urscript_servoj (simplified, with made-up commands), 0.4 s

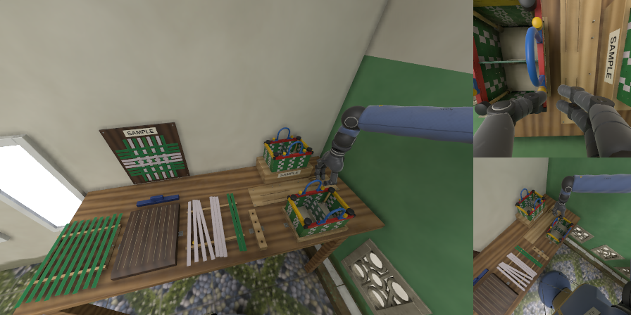R joints 106 57 -119 105 -73 4 127, 719 -440 197, 0 0 -100, 99 15 0, 18, tips 0 -21 177, 15 20 178, -15 19 178. Torso joints 805. Base. Camera 142 -6 830, 76 3 -65, 4 -100 -1
servoj([1.8485, 0.9998, -2.0795, 1.8313, -1.2697, 0.0660, 2.2204])
rq_move(225)
set_thumb([0.000, -0.021, 0.177])
set_index([0.015, 0.020, 0.178])
set_middle([-0.015, 0.019, 0.178])
set_torso([0.805])
set_base([0.000, 0.000, 0.0000])

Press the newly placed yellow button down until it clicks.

servoj([1.8355, 0.9920, -2.0809, 1.8201, -1.2641, 0.0679, 2.2085])
set_thumb([0.000, -0.021, 0.176])
set_base([0.000, 0.000, 0.0006])
